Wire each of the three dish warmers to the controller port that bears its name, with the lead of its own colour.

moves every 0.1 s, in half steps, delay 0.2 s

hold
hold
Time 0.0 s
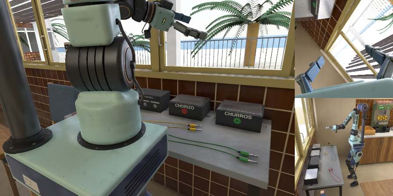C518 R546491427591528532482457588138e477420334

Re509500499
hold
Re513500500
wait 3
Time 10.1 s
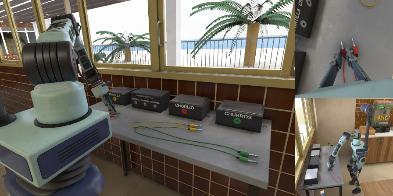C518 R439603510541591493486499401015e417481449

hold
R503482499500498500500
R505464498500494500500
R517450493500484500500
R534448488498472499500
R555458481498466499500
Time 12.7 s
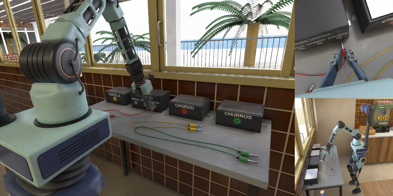C518 R497594497524591533582500443015e460454435

R506500513
R507498511
R507498511
R506498506
hold
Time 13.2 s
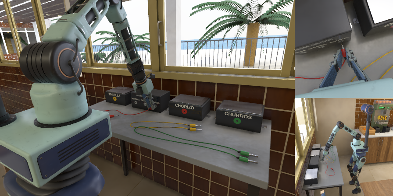C518 R499594501524591533582500442015e464456434

hold
R507500509
R512500519e517510500
R517498525503500499500e518512502
R521496531505500498500e511512504
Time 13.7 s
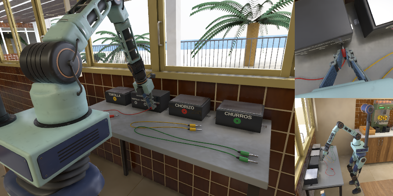C518 R500594503524591533582500442015e466457434

R521496531505500498500e506510506
R524494534508500496500e499510508
R522494533
R518492527
hold
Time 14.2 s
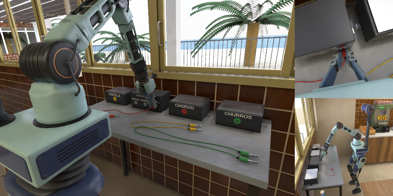C518 R502594507524591534582500443015e471459434

R517492529508502496500
hold
hold
R517494525
R517494525506502496500
R518494527
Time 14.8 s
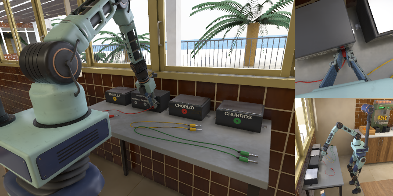C518 R502594507524591533582500443014e472460434

R520492528508502496500
R521492531
hold
R522492533
hold
hold
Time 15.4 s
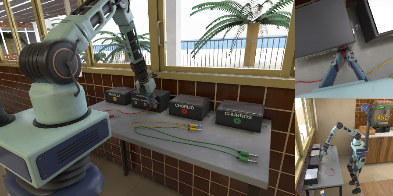C518 R502594507524591533582499443014e472460434

R518492527
R517494525508502496500
R518492527
R520490533
R522490533508502494500
